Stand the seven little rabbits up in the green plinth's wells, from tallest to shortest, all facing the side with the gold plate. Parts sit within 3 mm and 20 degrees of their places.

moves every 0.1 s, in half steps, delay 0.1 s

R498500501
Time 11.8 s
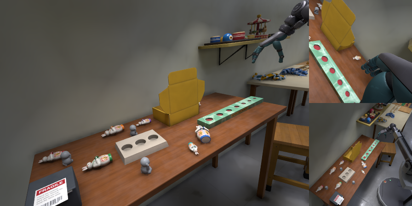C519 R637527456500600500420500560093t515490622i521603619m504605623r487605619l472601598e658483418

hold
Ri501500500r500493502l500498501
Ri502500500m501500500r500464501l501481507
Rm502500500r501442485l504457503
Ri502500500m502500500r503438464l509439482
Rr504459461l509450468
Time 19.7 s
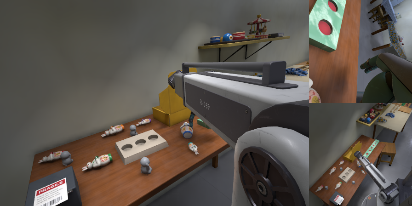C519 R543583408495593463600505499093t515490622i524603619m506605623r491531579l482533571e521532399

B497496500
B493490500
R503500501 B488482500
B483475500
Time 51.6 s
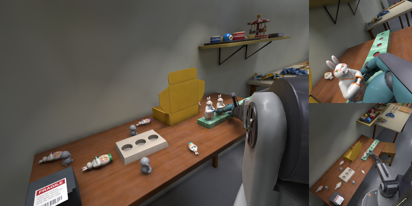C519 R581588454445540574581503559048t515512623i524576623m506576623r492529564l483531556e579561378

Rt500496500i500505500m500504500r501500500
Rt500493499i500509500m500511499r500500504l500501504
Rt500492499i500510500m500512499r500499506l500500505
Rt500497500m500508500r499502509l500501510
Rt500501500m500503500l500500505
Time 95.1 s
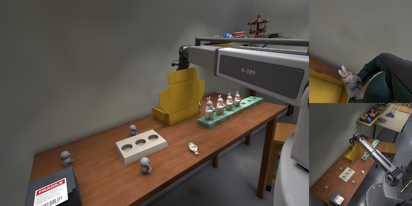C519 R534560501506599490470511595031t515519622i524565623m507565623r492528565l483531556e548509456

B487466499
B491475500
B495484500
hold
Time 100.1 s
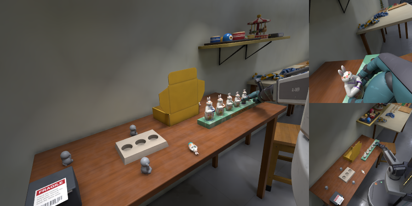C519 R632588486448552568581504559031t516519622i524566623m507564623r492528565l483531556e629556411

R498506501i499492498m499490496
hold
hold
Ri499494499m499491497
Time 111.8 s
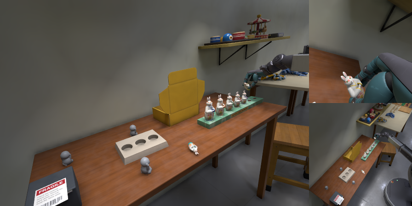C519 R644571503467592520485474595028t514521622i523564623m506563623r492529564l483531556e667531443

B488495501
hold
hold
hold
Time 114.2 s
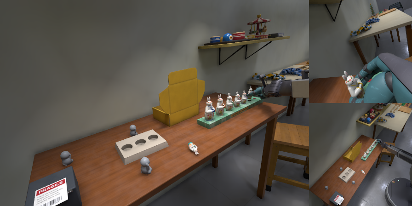C519 R646585495456548576588504548028t514521622i523564623m507564623r492529564l483531556e651555419

hold
hold
hold
R498502501495498498500
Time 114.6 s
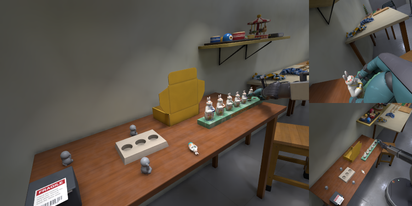C519 R646585495458544579590507544028t514521622i523564623m507564623r492529564l483531556e649558418

R497504499488498496500
R497508499483496496500
R496510500483496496500t502514497m499495499
R498510501i499492498m499495498
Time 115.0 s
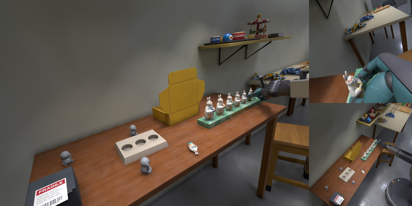C519 R646587494458552574589509545028t514521622i523564623m507564623r492529564l483531556e649556419

R498510501
R500510500i499492499
R498510501
Rt502516496i499491498m500494498
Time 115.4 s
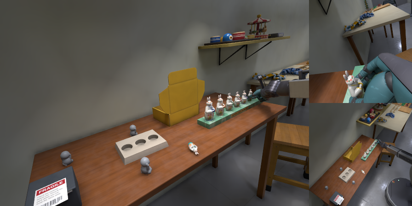C519 R646589494458554573589509545028t515521622i523565623m506564623r492529564l483531556e649556420

Rt502518496i499489498
R499502498t502519495i499488497m500493498
hold
Rt502516496i499490498m499494498r500500499
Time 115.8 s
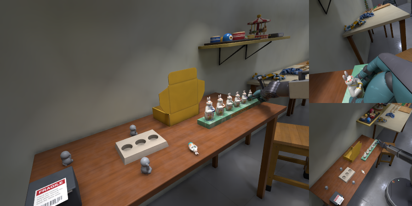C519 R646590494458554573589509545027t514521622i524564623m507564623r492529564l483531556e649557420

R498500501t501507499i499496499m500498499
R498498501t499500500i500501500m500501500r499500500l499500500
Rt500499500i500501500r499500500l499500500
Ri500501500m500501500r500500499l501500500
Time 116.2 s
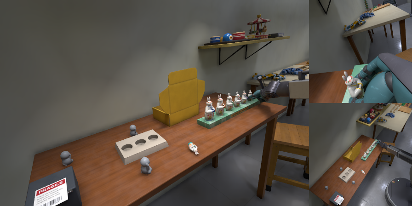C519 R646590494458554573589509545030t514520622i524565623m507565623r492529564l482531556e649557420

Rt501500500i500501500m500501500r501500500l501500500
Rt501498500i500503500m500503500
Rt501495500i499508500m500507500r500500503l500500502
Rt501491499i499514499m500512500l500500508
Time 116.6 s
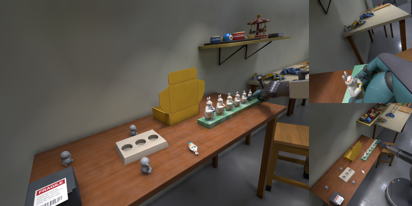C519 R646590494458554573589509545034t514518622i524568624m507567623r492529564l483531556e649557420

Rt500493500m500511500r499501509l500500506
Rt500498500i500506499l500501509
Rl500501504
Rt500503500r500501503l500501504
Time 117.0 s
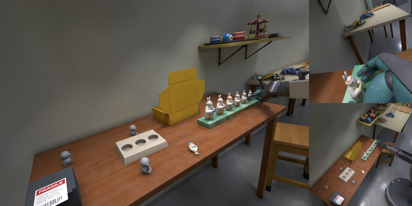C519 R646590494458554573589509545052t515512622i523580623m507579623r491529573l482531564e649557420

R505498491i500499500r500501503l500501502
R510496481t500503500r500501503l500501502
R513494473r500501503l500501502
R514494475l500500504
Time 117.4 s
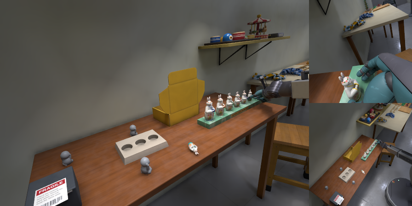C519 R647589492458554573589509545049t515515622i523579623m507579623r491531577l482532567e650556418

R509496484
hold
hold
hold
hold
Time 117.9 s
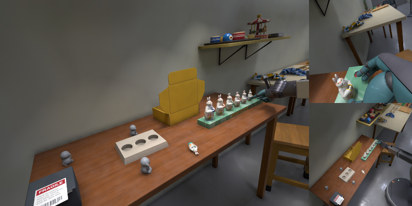C519 R649588489458554573589509545048t515516622i523579623m507579623r491531579l482532570e652555414

R500490489499492492500t500497500i500503500m499503500
R499476477500482485500t500493500i500506500m499507500
R487460462499472477500t500490500i500509500m500510500
R469446454501464470500t500489500i500510500m500511500
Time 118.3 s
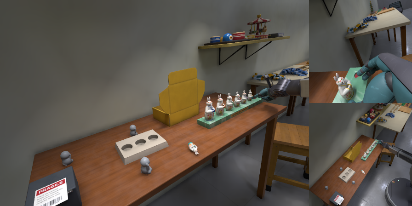C519 R649585485456557569585502553056t515512622i523583623m506583623r491531579l482532570e653553412

R442440450503456464500
R417442449504452462500
R402446453506450461500
R390452455507450463500i500501500
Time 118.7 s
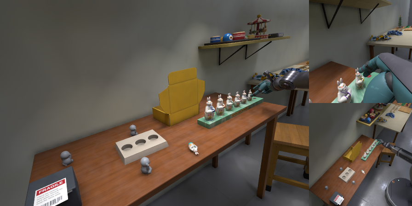C519 R636573474453568555562481576074t515503622i523592622m506592623r491531579l482532570e651543401

R382460456508450465500
R378468458509452464500
R377476456510454466500
R375482455511454468500
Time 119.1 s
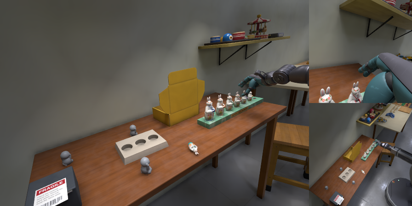C519 R611565464455578544524463590074t515503622i523592622m506592623r491531579l482532570e641535394

R374486453511454468500
R376492452511454468500
R377496450511456468500
R377498445512456470500
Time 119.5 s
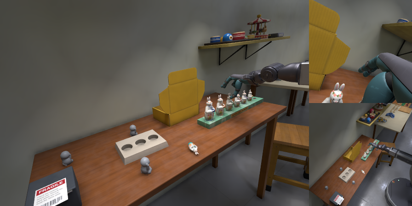C519 R586562453462585537485455588074t515503622i523592622m506592623r491531579l482532570e626532390

R380502440512454470500
R384510434514454469500
R391520425514454471500
R399528417512454471500
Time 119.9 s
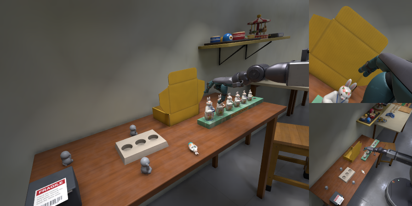C519 R561563439471589536447454572074t515503622i523592622m506592623r491531579l482532570e610530385

R408536409511452472500
R418542406511452472500
R424546401512452471500
R428548399513452473500
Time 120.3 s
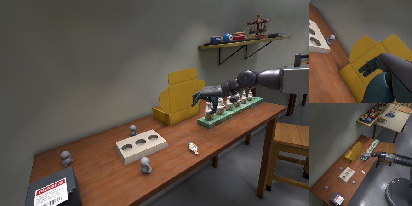C519 R543571419478591536418463544074t515503622i523592622m506592623r491531579l482532570e598532376

R434552399513450473500
R440556403513448473500
R450552417512452476500
R460548432511456479500
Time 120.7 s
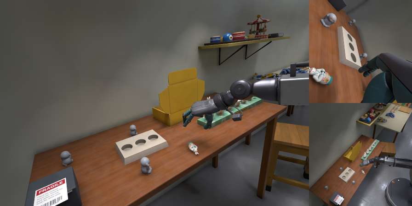C519 R530581398483590540403478508074t515503622i523592622m506592623r491531579l482532570e587537365

R473540453509464484500
R485528472506474489500
R493516488502486493500
hold
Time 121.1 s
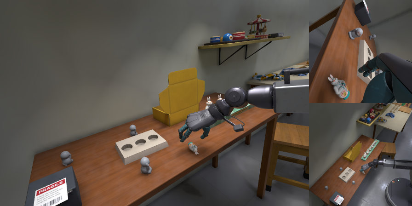C519 R525588389483589542402489484074t515503622i523592622m506592623r491531579l482532570e581541362

hold
R501500502500500500500
Rt500502500i500498501m500499500
R498506501t500506500i500495501m500495500
R497512499t500509500i500492501m500492500
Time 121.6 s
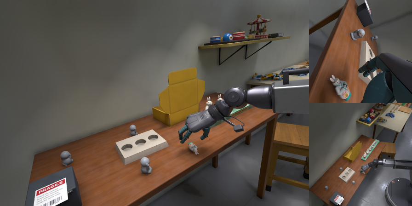C519 R525589389483589542402490483073t515503622i523591622m506592623r491531579l482532570e581541362

R499524498t500511500i500490501m500489500
R499534498t500509500i500490500m500489500
R499536498501500502500t500506500i500491500m500489500
R500532500t500504500m500489500
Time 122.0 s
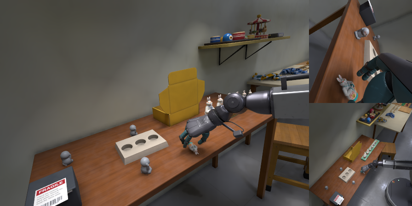C519 R525595388483589542402490483050t515515622i523580623m506580623r491531579l482532570e580545361

R500522500t500504500i500493500m500489500
R499512503t500506500i500492500m500488500
Rt501507500i500489500m500494500
Rt501508500i500491500m500494500
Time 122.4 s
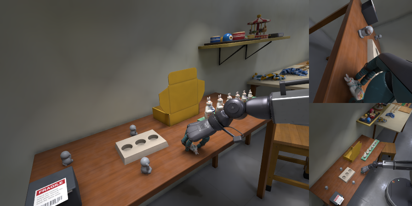C519 R525598388483589542402489483034t513519622i523571623m506566623r491531579l482532570e580549361

Rt502510500i500492499m500496500
Rt502512500i500497500
Rt503506498i500495499m500497498r500500498
Rt504513496i499491499m500494497r500499496l501500497
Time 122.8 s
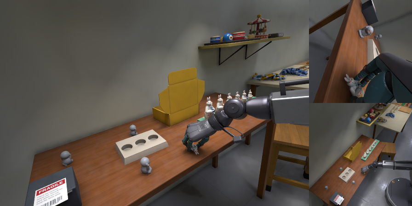C519 R525598388483589542402489483025t512524623i524566623m506563624r491531579l482532570e580549361

Rt504518493i498487497m500490495l502499496
Ri498489497r500499496
Rt504520494i498488497m499490496r500499496l502499496
R501490502m499491497r500499496l501499496
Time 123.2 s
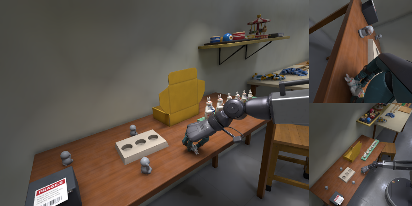C519 R525599388483589542402489483023t513524622i524563623m507561622r492530575l483531566e580549361

R501476504498504501500r500499496l501499496
R510462513498516505500t503514496i499491498m500495498r500499496l501499496
R520454524495528510500m500495498r500499496l501500497
R538442541492540514500r500499496
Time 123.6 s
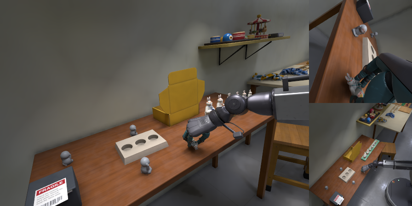C519 R526593390484589542401486491023t514524622i524563623m506561623r492529571l484530561e581546361

R551434559490548519500r500499496l500501498
R562430570491552521500t501516496r500499496
R569432578493552520500t501518495i498489497m499493497r500500496l500501498
R573438581494548522500t502519494
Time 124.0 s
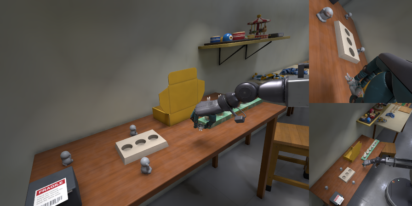C519 R538579403486590541407474526023t514524622i525563623m507561623r492528567l483531558e590537362

R575442582496548523500t502520494i498488497m499492497r500500497
R578446583496548523500m500492497r500500497
R580448584494546524500
R583454586495544526500
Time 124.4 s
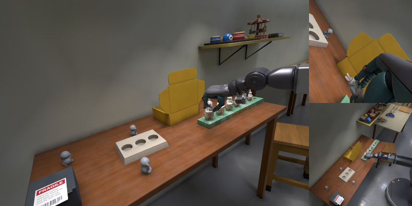C519 R554566420485590542427461557023t514524622i525563623m506561623r492528565l483531557e600530367

R586462587497544525500
R586470589498544527500
R587476590496542527500
R587484590496540529500
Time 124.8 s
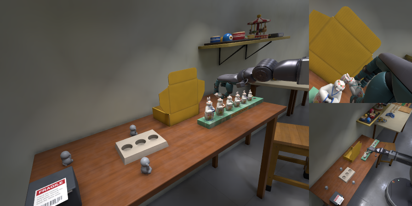C519 R572558438480588543458452577023t514524622i525563623m507561623r492528564l483531556e611526376

R589492590498540529500
R591498589499538530500
R594500586497538531500
R597504582497536531500
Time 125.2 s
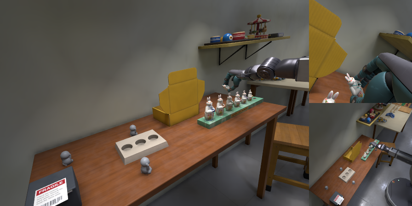C519 R591556457473584548492449586023t514524622i525563623m507561623r492528564l483531556e621527387

R600508579500534532500
R603510576500534532500
R607512570500534532500
R607512565501534534500
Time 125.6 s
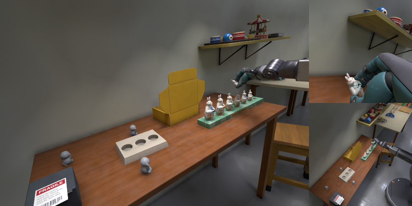C519 R612557474466577554525453584023t514524622i525563623m507561623r492528564l483531556e633531399

R610512562501534534500
R611514559501534534500
R612518555501534536500
R611528553502534538500
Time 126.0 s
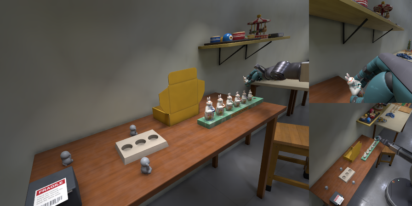C519 R635560487461567563556463574023t514524622i525563623m507561623r492528564l483531556e646535409

R606540551503536540500
R590562548502536542500
R571582543501534540500
R544586534501528536500
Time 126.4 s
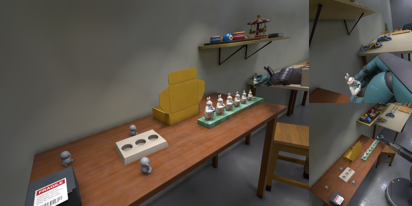C519 R656570498459554574581484557023t514524622i525563623m507561623r492528564l483531556e658543418

R520578522501522530500
R505560513500516522500
R498542507501510513500t504517496m499494498r500501498
R497520503500506504500t503515496i497490498m500495498
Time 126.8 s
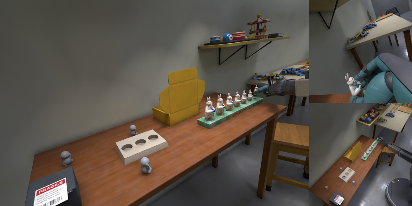C519 R660584502460545580589500545023t513524622i525563623m507561623r492528564l483531556e660557424

hold
R497500499
Ri498491498
hold
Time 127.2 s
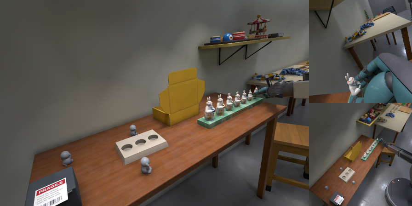C519 R660586503461545580590501543023t514523622i524563623m507560623r493529564l483531556e659559425

R496504501500498494500
R494508500499496487500
R496510500497498488500
R497510499
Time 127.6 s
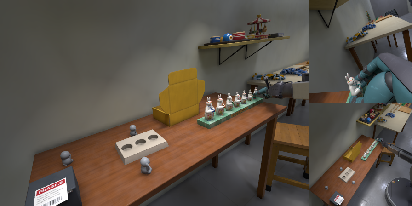C519 R659587502462547580589497545023t514523622i523563623m507560623r493529564l483531556e658560425

R498510501
R498510501
R500510500
Rt499517495i499490497
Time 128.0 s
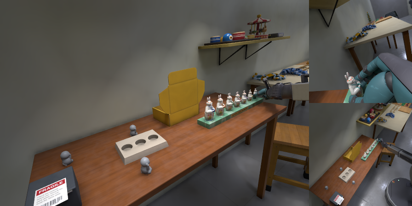C519 R659589502463548579590496544023t516523622i523564623m507560622r493529564l483531556e658562425

R498500501t498520494i499488497m499495498
Rt497519494i498487497
R498500501
Rm500493498
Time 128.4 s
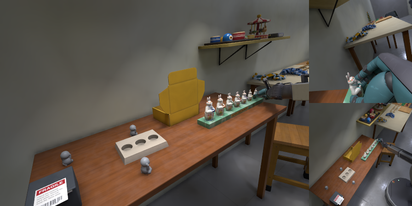C519 R659589502463548579590496544023t513524621i524564623m506561623r493529564l483531556e658562425

hold
hold
Rt502511498i499494499m499496499r500500499
Rt500501500i500499500m499500500r500500499l500500501
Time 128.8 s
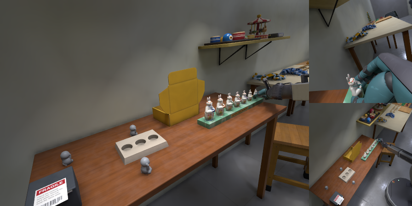C519 R659589502463548579590496544023t512524621i524563623m507561623r493529564l483531556e658562425

Rt501500500i500501500m500501500r499500500l499500500
Rt500500499i500501500r499500500l501500500
Ri500501500m500502499r500500499l501500500
Rt500500499i500501500r501500500l501500500
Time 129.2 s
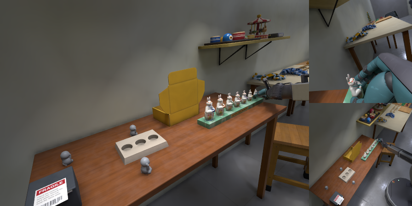C519 R659589502463548579590496544026t512522622i524564623m507562623r492529564l483531556e658562425

Rt500496500i500505500m500505500
Rt502492500i500512499m500511500r500500503l500500502
Ri500512499m500513500r499501509l500500508
Rt503496501i500508500l499501511
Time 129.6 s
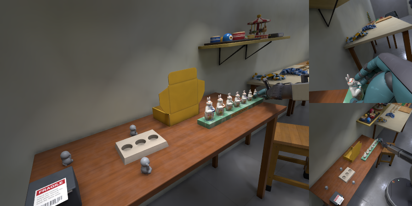C519 R659589502463548579590496544039t513517621i524572623m506570623r493529565l483531557e658562425

Rt502500501l499501507
Rt501503500r499501503l500500503
Ri500499500r499501503l500501502
Rt500503500l500501502
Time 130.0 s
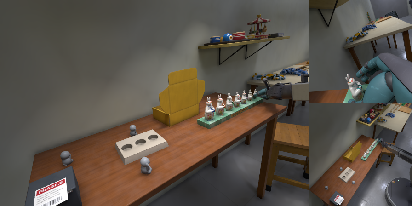C519 R659589502463548579590496544046t515516622i524577623m506577623r492530574l482531566e658562425

R500498496r500501503l500501502
R505496485r500501502l500501502
R511494472
R518488459r500500501l500500503
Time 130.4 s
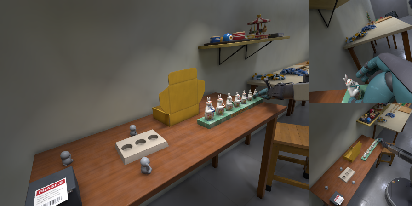C519 R660588500463548579590496544043t515518622i524576623m506577623r491531577l482533568e658561424

R521472451
R520448451l500500501
R515434462l500500501
R508432477
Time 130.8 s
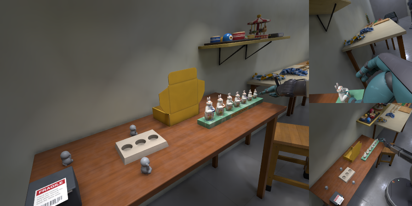C519 R665580490463548579590496544043t515518622i524576623m506577623r491531578l482532570e662556414

R503442492
R501458497
R500474500
R498488501
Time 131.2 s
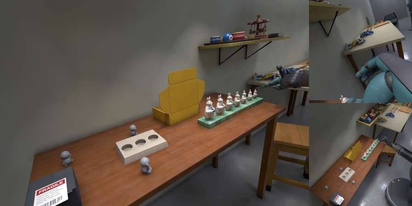C519 R666569488463549579590496544043t515518622i524576623m506577623r491531578l482532570e664545410

R498496501502498499500
hold
R498500501500500500500
hold
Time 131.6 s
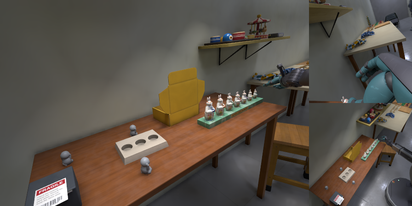C519 R666568488462548579589495545043t515518622i524576623m506577623r491531578l482532570e664544410

hold
hold
hold
hold
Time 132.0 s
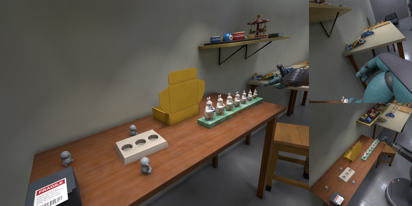C519 R666568488463548579589496545043t515518622i524576623m506577623r491531578l482532570e664544410

hold
hold
hold
hold
